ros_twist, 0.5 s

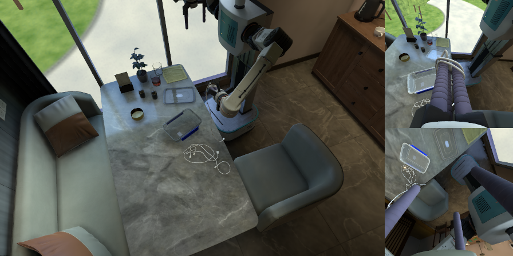R 425 38 1432, 0 0 -100, 0 -100 0, 116. L 529 412 1262, -19 -89 -42, -96 7 29, 12. Camera 1035 1133 2218, -25 -49 -84, -86 51 -5

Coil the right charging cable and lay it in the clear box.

right_twist: {linear: {x: 0.001, y: 0.000, z: 0.000}, angular: {x: 0.00, y: 0.00, z: 0.00}}
right_gripper: {position: 0.116}
left_twist: {linear: {x: 0.005, y: 0.016, z: 0.063}, angular: {x: -1.12, y: 0.14, z: 0.48}}
left_gripper: {position: 0.009}
